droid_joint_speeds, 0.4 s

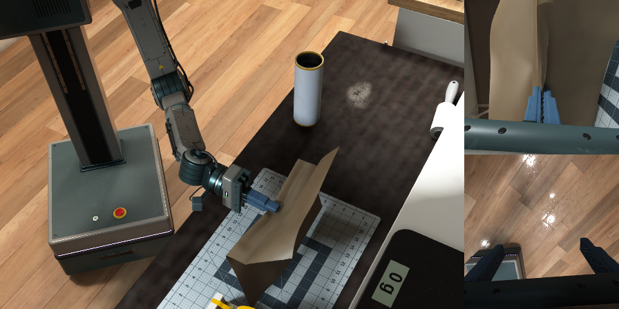R joints 45 23 68 18 -115 -9, 685 -465 128, 0 0 -100, 0 -100 0, 110. L joints 25 10 78 -60 -46 -24, 763 474 143, 71 70 -9, -6 -6 -100, 2. Torso joints 715. Camera 1461 293 1141, -66 10 -75, 22 97 -6

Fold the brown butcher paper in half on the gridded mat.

[0.00, 0.00, 0.00, 0.00, 0.00, 0.00, 0.00, -0.03, -0.02, 0.01, 0.01, -0.01, -0.01, 0.99, 0.000]
